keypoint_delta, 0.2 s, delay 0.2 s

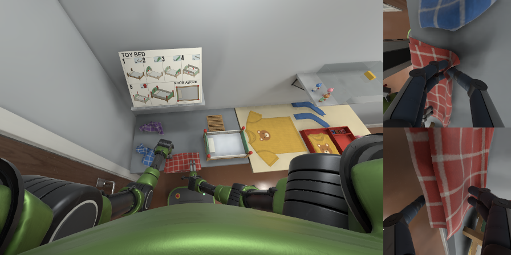R 7 1083 237, -5 57 82, -4 -82 57, 80, tips 0 -49 145, 12 48 146, -12 48 147. L -165 1036 304, 2 96 -29, -6 29 95, 0, tips 0 8 146, 12 -7 148, -12 -5 148. Base. Camera 1063, 0 88 47, 100 0 0

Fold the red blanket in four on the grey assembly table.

R499508495500497502500504497t500500500i500500500m500500500 L500500500499501504500499496t500480490i500516492m500515493 B500500500
